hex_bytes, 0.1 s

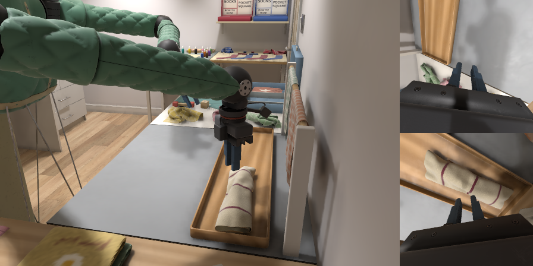R 80 389 742, 1 100 0, 43 -1 -90, 21. L -30 353 1167, 41 90 -10, -88 43 20, 23. Base. Camera 494, 0 38 93, 100 1 0

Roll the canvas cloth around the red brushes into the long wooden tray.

8197E183780E7DC8E4CE3800800800800800800CB7800800800
